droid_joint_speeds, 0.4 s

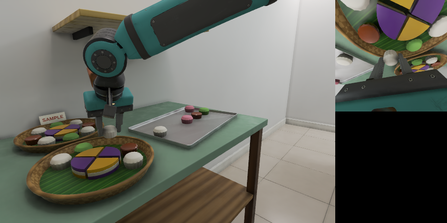R joints -45 11 100 -26 55 65, 646 474 65, 44 -6 -89, 13 99 0, 39. Camera 144 638 241, 78 -57 -25, -60 -80 -4

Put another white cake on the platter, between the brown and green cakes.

[-0.01, 0.01, -0.01, -0.01, 0.01, 0.02, 0.65]
